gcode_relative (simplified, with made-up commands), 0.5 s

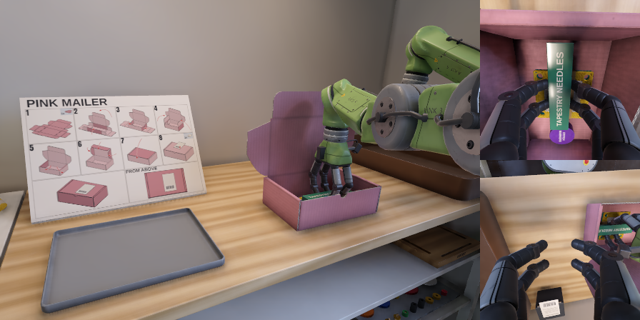R 542 -157 168, 6 13 -99, -7 99 13, 36, tips 18 -27 147, 18 26 146, -18 26 147, -18 -27 146. L 537 49 33, -1 0 -100, -100 -7 1, 29, tips 18 21 146, 18 -23 146, -18 -23 146, -18 22 146. Base. Camera -78 540 353, 89 -34 -29, -35 -94 3

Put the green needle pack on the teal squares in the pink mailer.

T1 G91 G1 X0.0 Y0.0 Z0.0 A0.0 B0.0 C0.0 S36.5
T2 G91 G1 X-0.5 Y1.2 Z-1.2 A-0.1 B-0.1 C0.0 S14.0
